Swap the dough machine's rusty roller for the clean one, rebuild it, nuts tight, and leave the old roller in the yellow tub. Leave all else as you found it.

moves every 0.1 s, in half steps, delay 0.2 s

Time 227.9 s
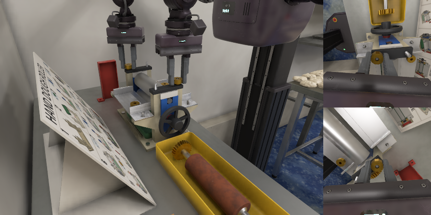C528 R471552420500600500403500522026e477460491 L510552384500600500402500479026e562441348

hold
R504498502
hold
hold
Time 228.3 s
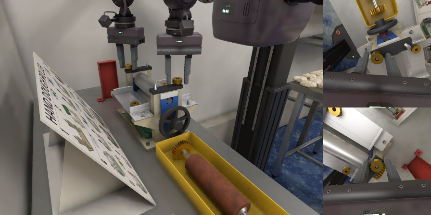C528 R471552420500600499408500540037e478460491 L510552384500600500400500498037e563441348

hold
R502498501500450500500 L502500501500450500500
R502498501502400501500e509480486 L502500501500400500500
R503498499502384501500 L503500499500382500500
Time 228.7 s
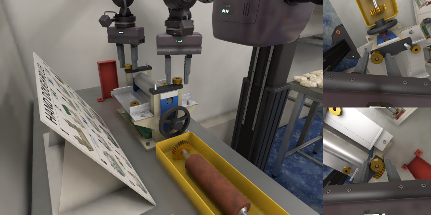C528 R471552420500600499406501535037e478460491 L510552384500600500400500492037e563440348

R503498499500382500500e511476490 L503498499500382500500
R502498501500382500500 L504498502500382500500
R502498501499382502500 L504500502498382499500
R504500502497382501500 L502500501498382499500e493522488
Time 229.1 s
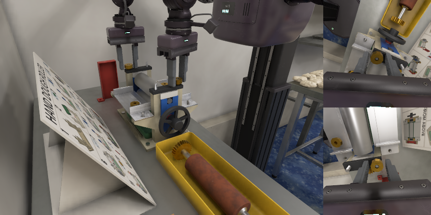C528 R471552420500600500413500450037e480455489 L509552384500600500443500418037e562446343

R502500501500382500500e505490494 L502498501499382502500
R502498501500382500500 L502498501499382502500
R503498499500382500500e498502495 L504500502500382500500
R502498501499382502500 L503500499500382500500
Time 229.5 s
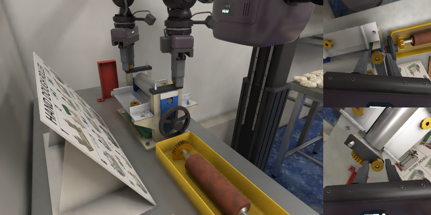C528 R471552420500600500485500401037e482452488 L510552384500600500529500404037e561451340

R501500503499382502500e499504497 L502500501500382500500e495520491
R502498501500382500500 L504500502500382500500
R504498502500382500500e498504495 L502498501500382500500
R503498499500382500500e495508497 L502498501500382500500e495500502
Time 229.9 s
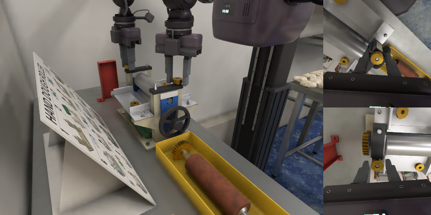C528 R471552420500600500568500427037e482451488 L510552384500600500593500463037e560456337

R504500502500382500500e495506496 L502498501498382499500
R501498503500382500500e499502497 L502498501498382499500e496506500
R502498501500382500500e500502496 L502500501500382500500e498498504
R502498501500382500500e500500496 L504500502500382500500
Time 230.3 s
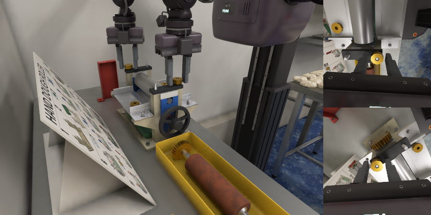C528 R471552420500600500600500508037e482451488 L510552384501600500587500549037e560458336

R502498501499382502500e500500496 L504498502499382502500e497510496
R502500501500382500500 L502498501499382502500e499498502
R504500502500388500471 L502500501500388500471
R504498502500418500500 L502498501500420500500e496506498
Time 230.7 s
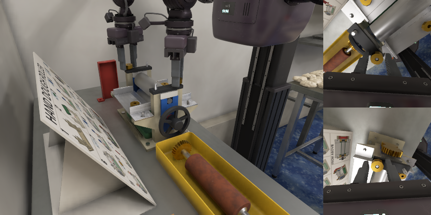C528 R471552420500600500556500583037e482451488 L510552384500600500515500599037e560459336

R503498499500450500500 L503498499500456500500
R503498499500478500500 L504500502500482500500
R502500501500494500500 L502500501
hold
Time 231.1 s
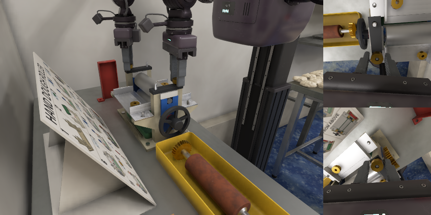C528 R471552420500600500506500600028e484448487 L510552384500600500465501594027e560459336

hold
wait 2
R502500501500548500500 L502500501500550500500
R502500501500596500500 L502500501500598500500e500482509
R502500501500612500500 L502500501500612500500
